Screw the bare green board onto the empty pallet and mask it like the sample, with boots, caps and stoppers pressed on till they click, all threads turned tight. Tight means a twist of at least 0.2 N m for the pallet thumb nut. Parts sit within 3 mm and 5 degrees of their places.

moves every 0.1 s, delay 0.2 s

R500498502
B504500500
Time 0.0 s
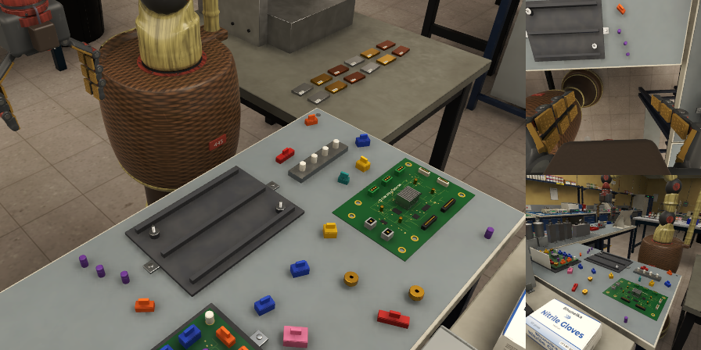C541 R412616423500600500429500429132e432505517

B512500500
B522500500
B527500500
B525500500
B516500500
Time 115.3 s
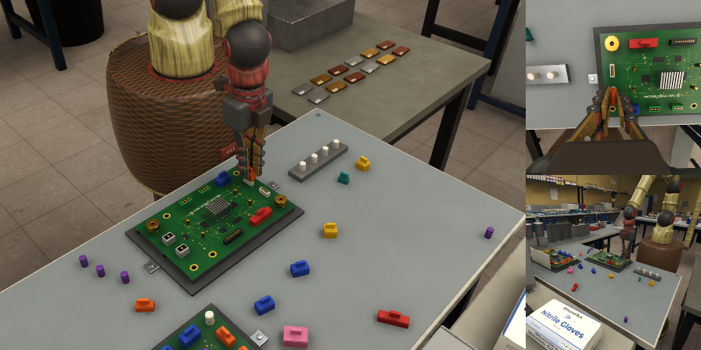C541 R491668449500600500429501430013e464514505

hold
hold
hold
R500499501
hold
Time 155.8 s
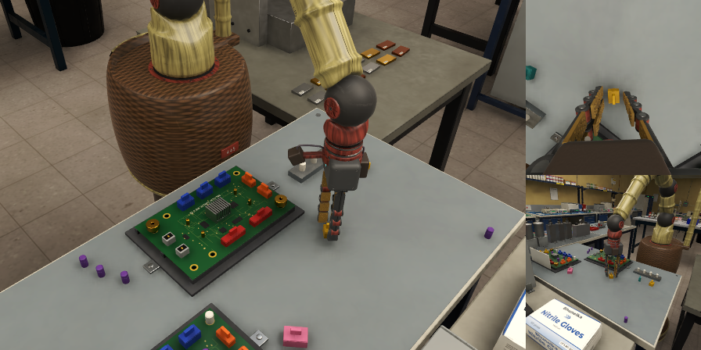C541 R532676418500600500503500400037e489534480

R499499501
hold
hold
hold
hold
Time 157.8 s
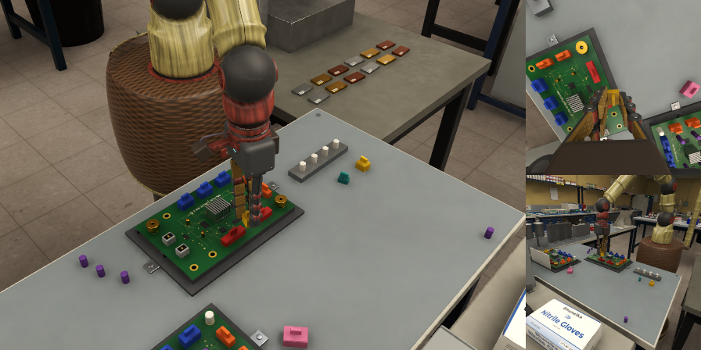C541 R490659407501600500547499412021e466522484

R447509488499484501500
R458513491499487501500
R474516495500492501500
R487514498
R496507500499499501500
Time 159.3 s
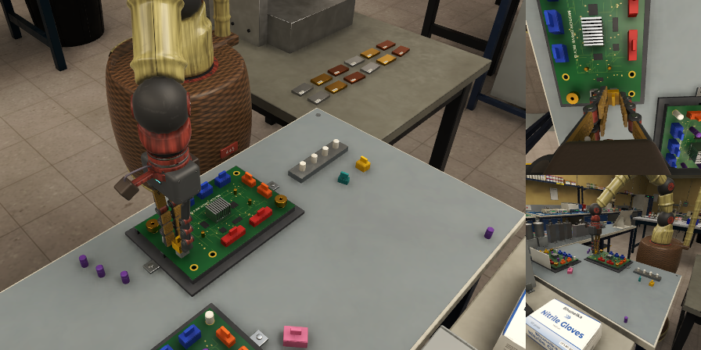C541 R462668400500600500571500429021e454527476

R499504502
R500504502
R500504502
R500504502
R500503501
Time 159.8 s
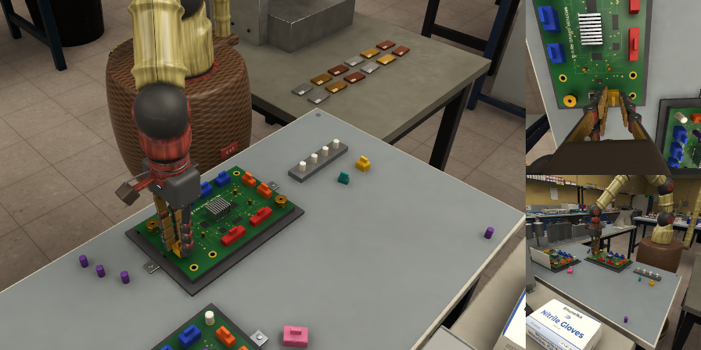C541 R462671400500600500571499429021e454528475

R500503501
R500505501
R500508502
R500510502
R500512502
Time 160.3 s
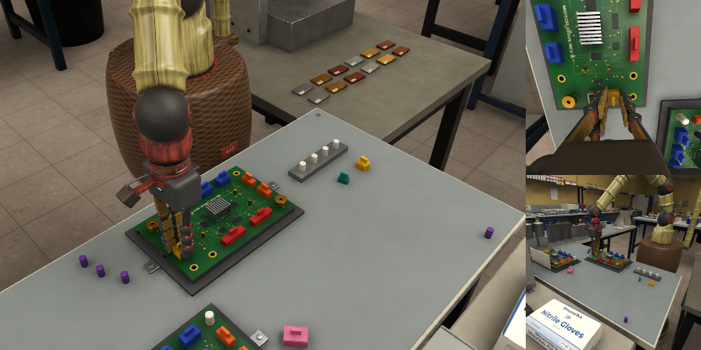C541 R462672400500600500571499429021e454529474

R499512502
hold
hold
R499506502
R499500502500500500510
R499499502
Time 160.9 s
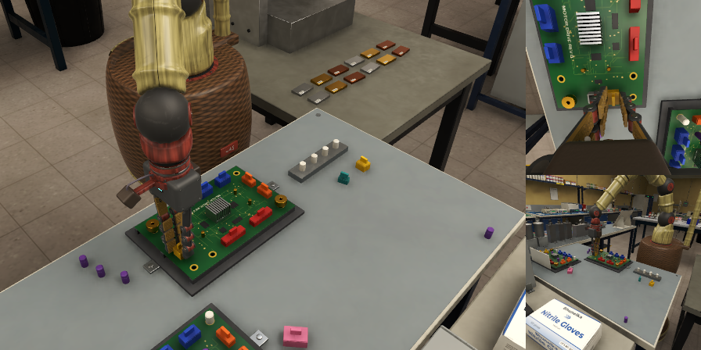C541 R462672400500600500571500429021e454530473

hold
hold
hold
hold
R500497502
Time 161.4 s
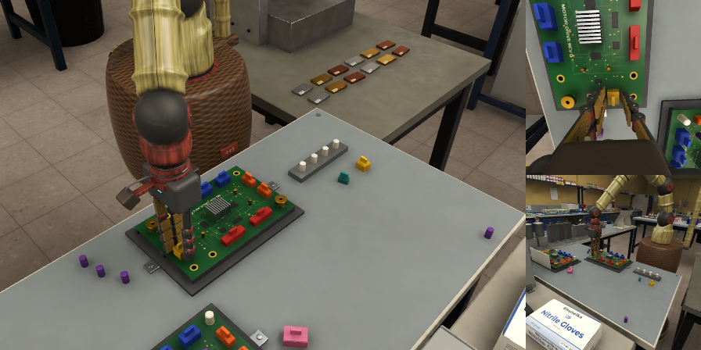C541 R461672400500600500571500429032e454529474

R501491501
R503484502500500500507
R510477508500504500500
R520474517500509500500
R533477526500516500500
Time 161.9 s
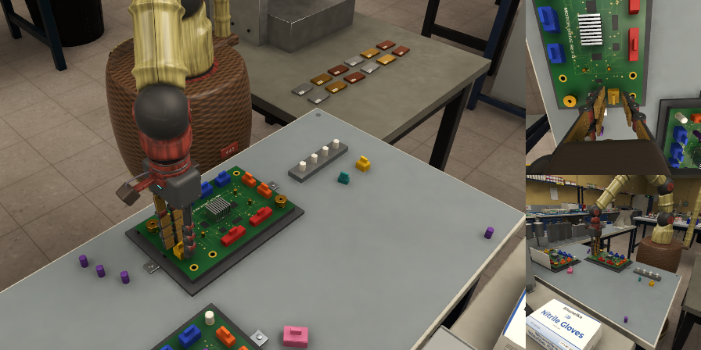C541 R462670400500600500571500429031e454527475

R544483533500521500500
R549492537501524500500
R551496538501525500500
R551499538501526500500
R552499538500526499500
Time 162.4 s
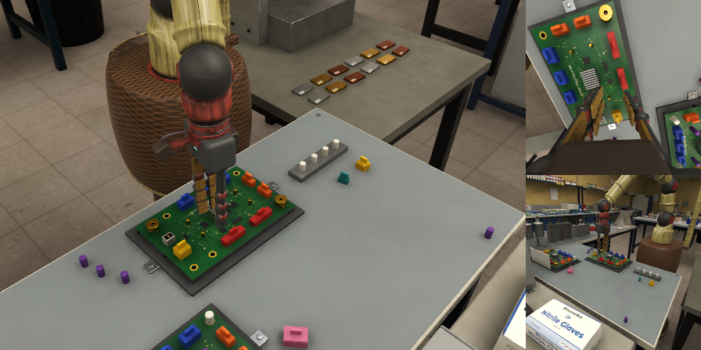C541 R479660413500600499548500412038e460520488

R552499539500527499500
R552498539500527499500
R551499539501526499500
R551499538501526499500
R551500538501526499500
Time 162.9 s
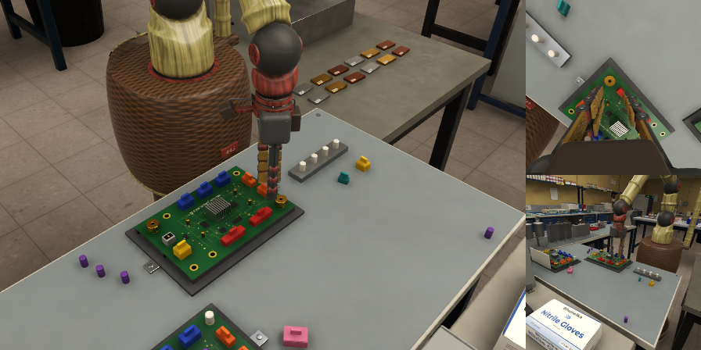C541 R505660432499600499504499400038e470517498

R552499538500526499500
R552499538500526499500
R551499538501526499500
R551501538501526499500
R550504536501526499500
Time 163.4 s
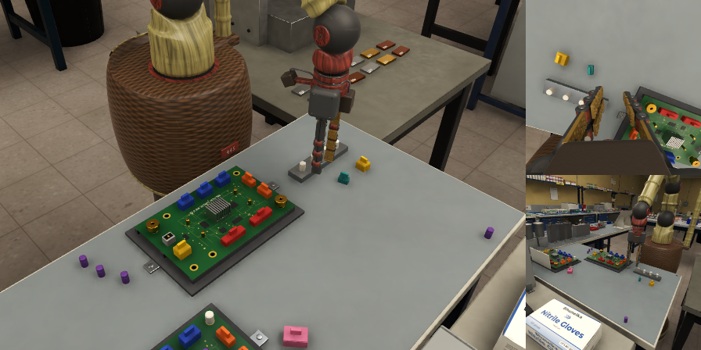C541 R531660451499600499459499409038e481517505

R543509531501522499500
R533514525501517499500
R520516515500510498500
R511514508
hold
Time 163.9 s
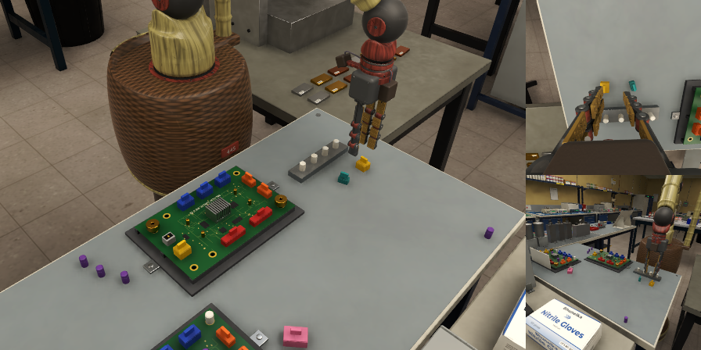C541 R554664468499600500427499432038e493521510

R500502501501500499500
hold
hold
R499499500500500500500
hold
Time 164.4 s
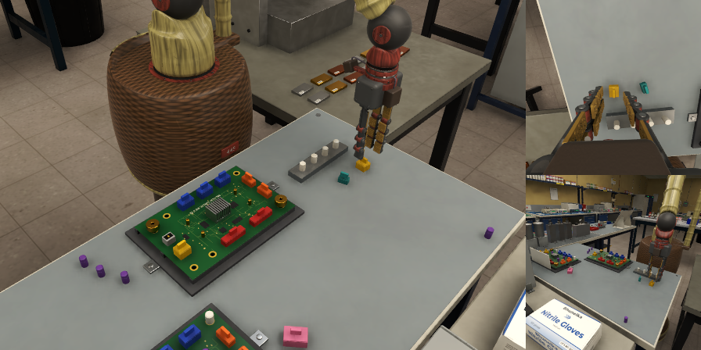C541 R557668470500600500424500435038e496523509

R498498500
hold
hold
R497498500
hold
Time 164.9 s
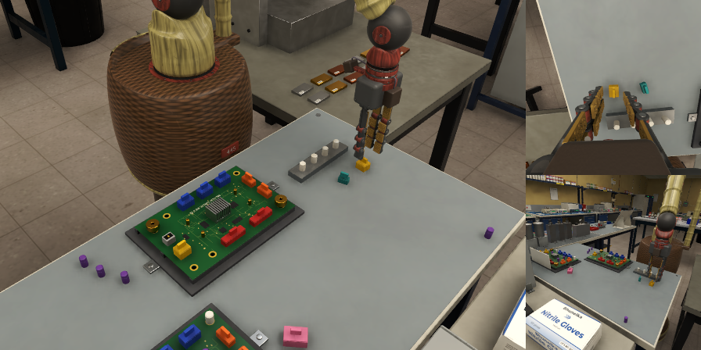C541 R557668470500600500424500435038e496523509

hold
hold
R499503500
R498508500
R498515500500499500500
R499517500500499500469
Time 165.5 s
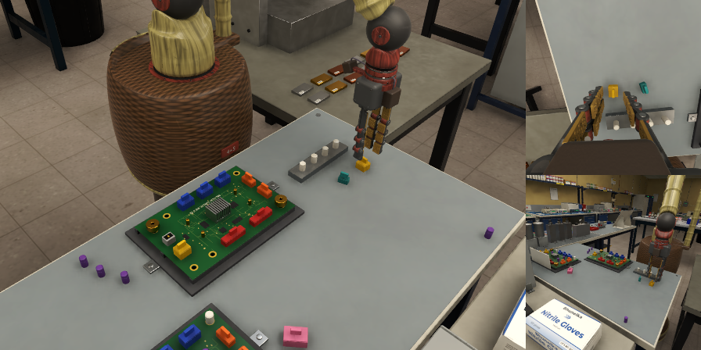C541 R557669470500600500424500435038e496523509

R499516500
R499511500500500500462
R499505500
hold
hold
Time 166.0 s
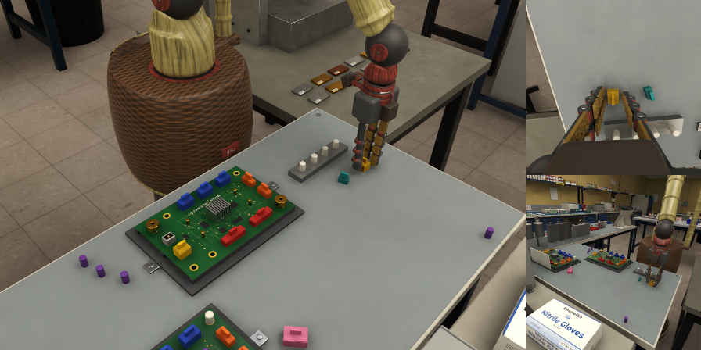C541 R557677470499600500425500434030e500527506

hold
hold
hold
hold
R498497500
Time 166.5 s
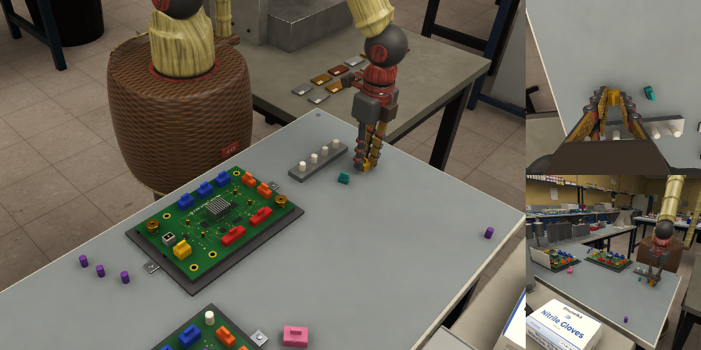C541 R557677470500600500425500434021e500528506

R498490500
R498482499500501499500
R494469497500502499500
R486461493500505500500
R473461485500510500500
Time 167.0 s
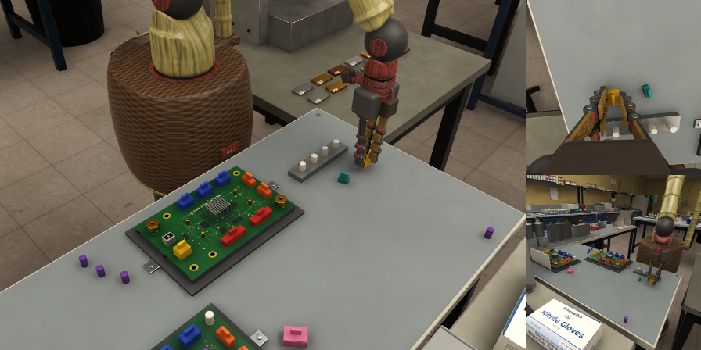C541 R557673470500600500424500435021e499526507

R461469477500515501500
R450482470500519501500
R445492466500523501500
R441498465500525501500
R441499465500525501500
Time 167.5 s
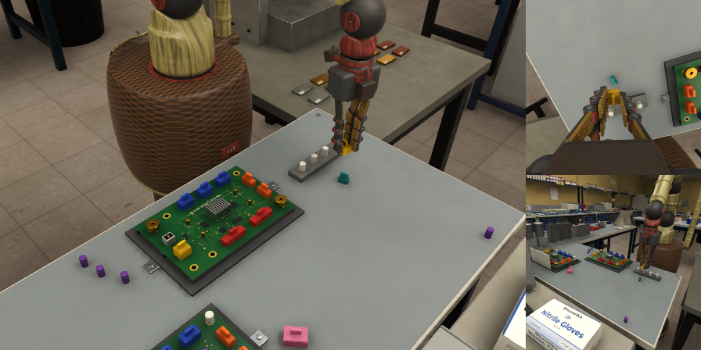C541 R540659459501600500411501454021e484517509

R440499465499525501500
R440500465499525501500
R440499465499525501500
R441499465500525501500
R441499465500525502500
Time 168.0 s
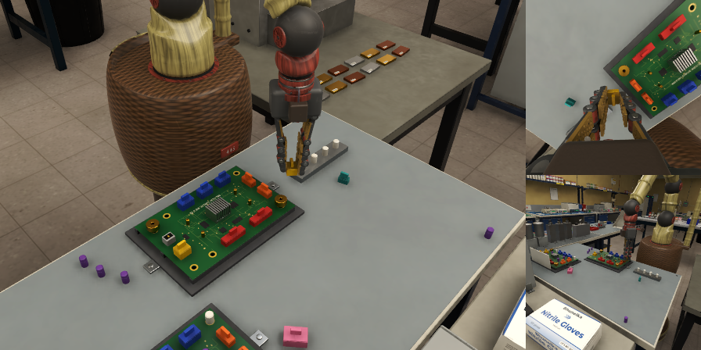C541 R510659441501600500400501496021e471515504

R441500464499525502500
R441500464499525501500
R440500465499525501500
R441500465499525501500
R443502467499525502500
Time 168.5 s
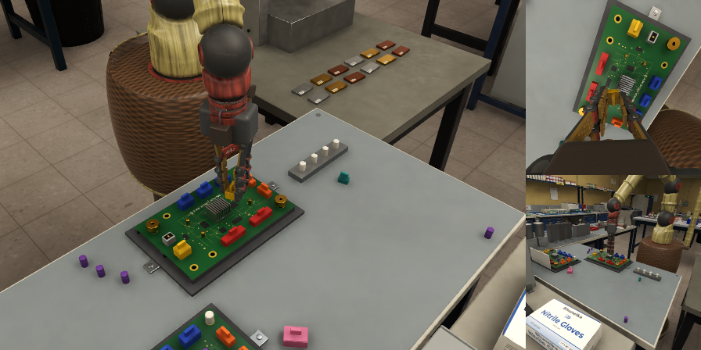C541 R481659423501600501408501538021e461516496

R450508471500521502500
R459514476500517501500
R473516485499510501500
R485514492499505501500
R495508498
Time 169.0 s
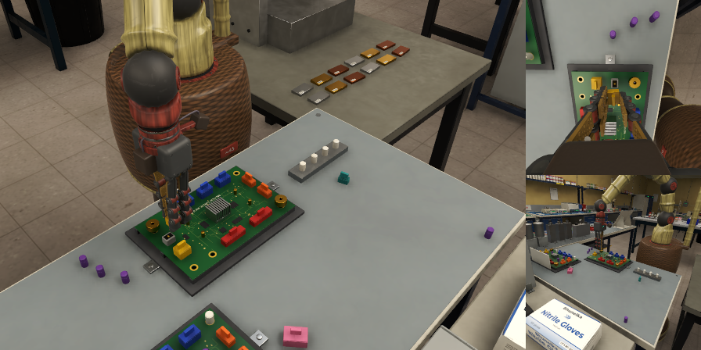C541 R456663408501600501428500569021e451521485

hold
hold
hold
hold
hold
hold
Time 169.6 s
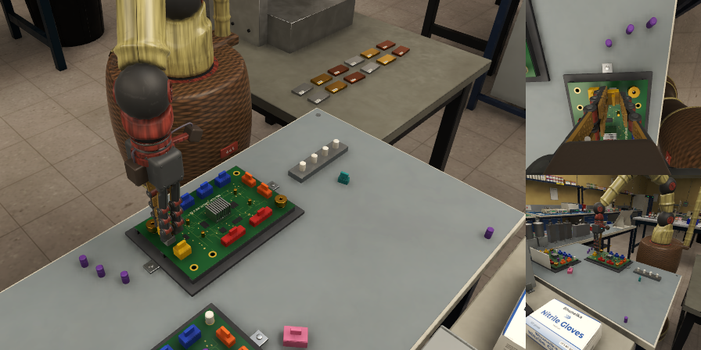C541 R454666407500600500429500570021e450523481

R501499503
R502499503
hold
hold
hold
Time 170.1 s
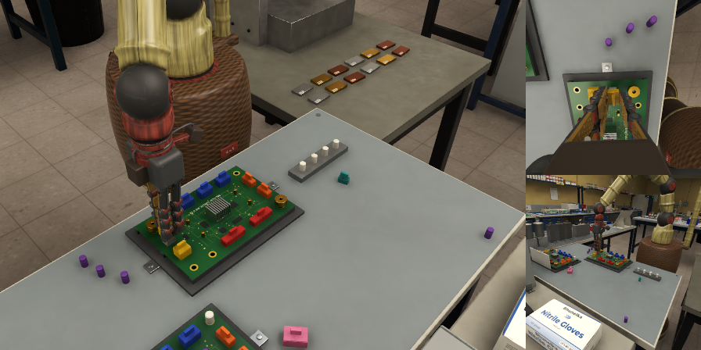C541 R454666407500600500429500570021e450523481

R500499501
R500501501
R500503501
R500504501
R500504501
R500503501
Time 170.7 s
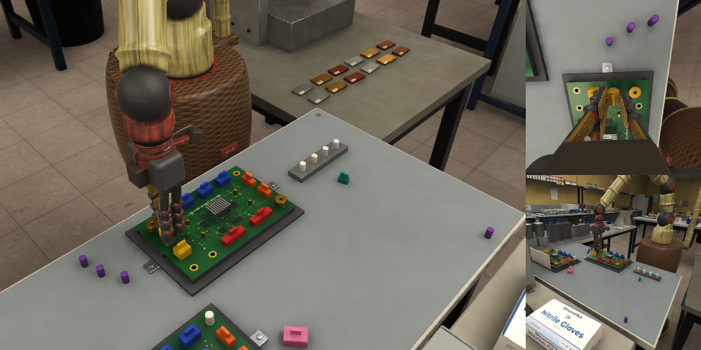C541 R454668407500600500429500570021e450524481

R500503501
R500503501
R500504501
R500504501
R500504502
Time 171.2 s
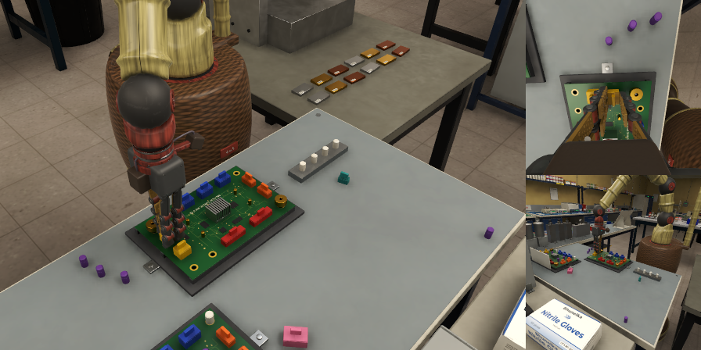C541 R454670407500600500429500570021e450525479

R500504502
R500505502
R500507502
R500509502
R500512502
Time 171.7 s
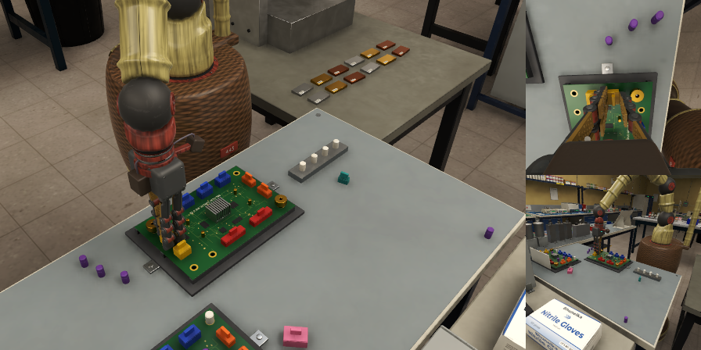C541 R454671407500600500429500570021e450526478

hold
R500512502
hold
hold
R500505502
R500500501500500500510
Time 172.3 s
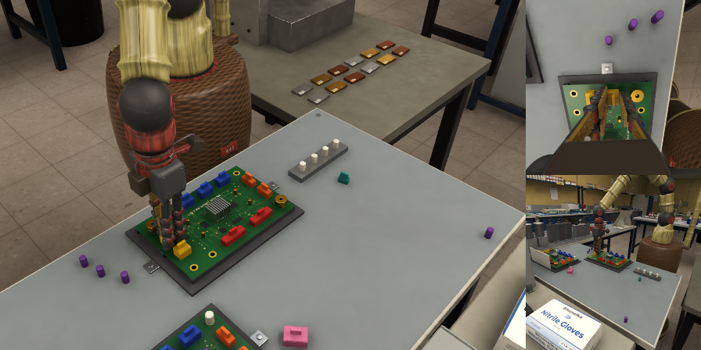C541 R454672407500600500429500571021e451527477

R500499502
R500498502
R500498502499500500500
hold
hold
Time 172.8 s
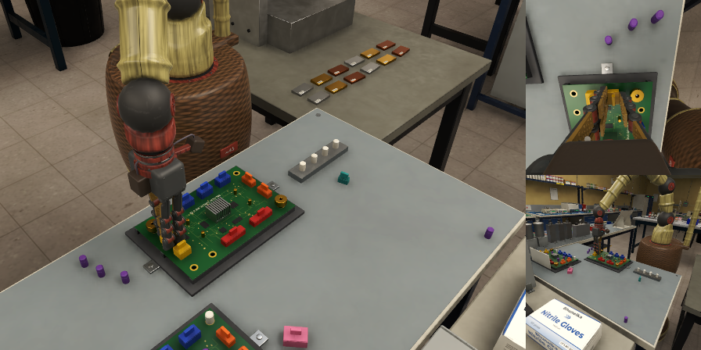C541 R454672407500600500429500571023e450526478

R500497501
R500492501
R498486499
R492478493
R484474485500500500497
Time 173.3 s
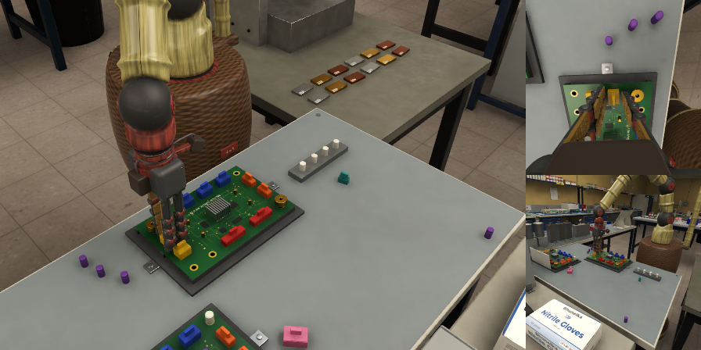C541 R454671407500600500429500571031e450526479

R474479473
R467489466
R467503466
R473512473
R484515485
